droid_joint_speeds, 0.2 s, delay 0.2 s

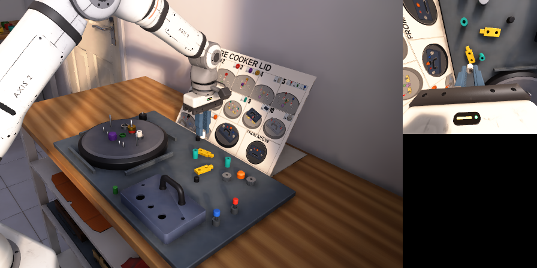R joints 13 42 82 0 55 97, 668 -143 91, 1 0 -100, -94 35 -1, 15. Torso joints 502. Base. Camera -113 -517 557, 79 38 -48, 45 -89 3

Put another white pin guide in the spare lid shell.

[-0.46, -0.23, 0.23, -0.04, -0.03, 0.46, 1.00, 0.000, 0.000, 0.000, 0.00]
